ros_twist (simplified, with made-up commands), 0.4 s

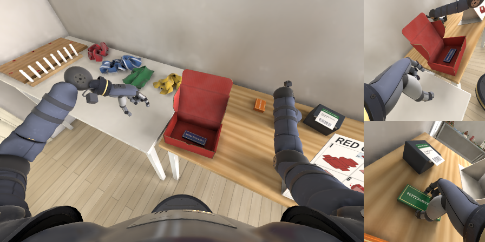R 554 -556 816, 16 -8 -98, -45 -89 0, 34, tips 15 11 124, 15 77 125, 7 44 67, -10 40 59, -21 40 54. L 500 184 982, -8 -21 -97, -48 86 -15, 45, tips 15 -5 124, 15 -88 126, 7 -43 74, -10 -40 66, -21 -39 59. Base. Head 0 55. Camera 122 0 1430, 57 0 -82, 0 -100 0

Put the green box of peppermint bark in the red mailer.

right_twist: {linear: {x: -0.002, y: 0.002, z: 0.029}, angular: {x: 0.00, y: 0.00, z: 0.00}}
right_gripper: {position: 0.019}
right_thumb: {thumb_x: 0.000, thumb_y: 0.000, thumb_z: 0.000}
right_index: {index_x: 0.000, index_y: 0.000, index_z: 0.000}
right_middle: {middle_x: 0.000, middle_y: 0.003, middle_z: -0.008}
right_ring: {ring_x: 0.000, ring_y: 0.002, ring_z: -0.006}
right_little: {little_x: -0.002, little_y: 0.005, little_z: -0.009}
left_twist: {linear: {x: 0.000, y: 0.000, z: 0.000}, angular: {x: 0.00, y: 0.00, z: 0.00}}
left_gripper: {position: 0.045}
left_thumb: {thumb_x: 0.000, thumb_y: 0.000, thumb_z: 0.000}
left_index: {index_x: 0.000, index_y: 0.000, index_z: 0.000}
left_middle: {middle_x: 0.000, middle_y: 0.000, middle_z: 0.000}
left_ring: {ring_x: 0.000, ring_y: 0.000, ring_z: 0.000}
left_little: {little_x: 0.000, little_y: 0.000, little_z: 0.000}
cmd_vel: {linear: {x: 0.000, y: 0.000}, angular: {z: 0.000}}
head: {pan: 0.00, tilt: 0.00}
